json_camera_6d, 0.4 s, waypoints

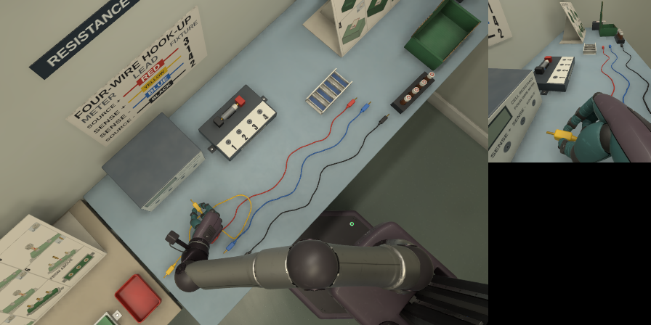R -139 142 1079, -40 -33 86, 78 -61 13, 3, tips 16 33 124, 16 57 126, 7 45 63, -10 43 56, -22 42 51. Base. Camera 1160, 0 -22 -98
{"arm": {"position": [-0.139, 0.142, 1.079], "rotation": [-0.484, -0.719, -0.499, 0.781, -0.612, 0.126], "gripper": 0.003, "thumb": [0.016, 0.033, 0.124], "index": [0.016, 0.057, 0.126], "middle": [0.007, 0.045, 0.063], "ring": [-0.010, 0.043, 0.056], "little": [-0.022, 0.042, 0.051]}, "base": [0.000, 0.000, 0.000]}

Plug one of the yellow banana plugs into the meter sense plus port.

{"arm": {"position": [-0.163, 0.148, 1.083], "rotation": [-0.522, -0.685, -0.509, 0.732, -0.665, 0.145], "gripper": 0.001, "thumb": [0.018, 0.043, 0.122], "index": [0.018, 0.047, 0.122], "middle": [0.007, 0.045, 0.062], "ring": [-0.010, 0.044, 0.056], "little": [-0.021, 0.042, 0.051]}, "base": [0.000, 0.000, 0.000]}
